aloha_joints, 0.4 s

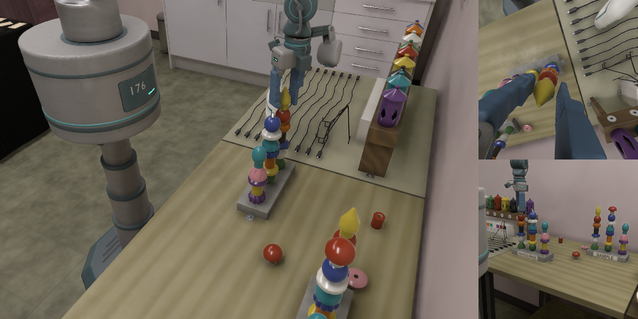R joints -15 47 103 0 30 50, 560 139 251, 0 0 -100, 57 82 0, 41. Torso joints 412. Base. Camera 829 -688 731, -36 69 -62, 89 46 0
[-0.258, 0.819, 1.800, -0.004, 0.523, 0.865, 0.45, 0.412, 0.000, 0.000, 0.000]

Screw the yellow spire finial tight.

[-0.269, 0.796, 1.860, -0.002, 0.483, -0.012, 0.45, 0.412, 0.000, 0.000, 0.000]
